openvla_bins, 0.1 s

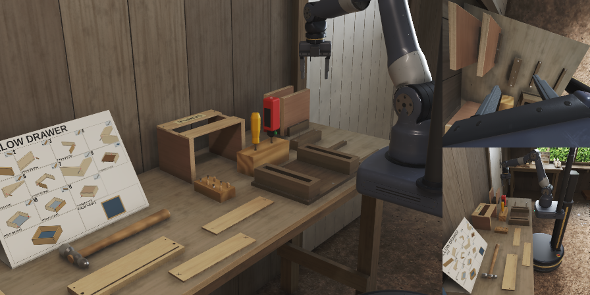R 336 -259 1932, 4 93 36, 98 3 -18, 72. Base. Camera 714, -3 -93 -36

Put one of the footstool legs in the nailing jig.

119 130 135 129 141 133 162 128 128 128
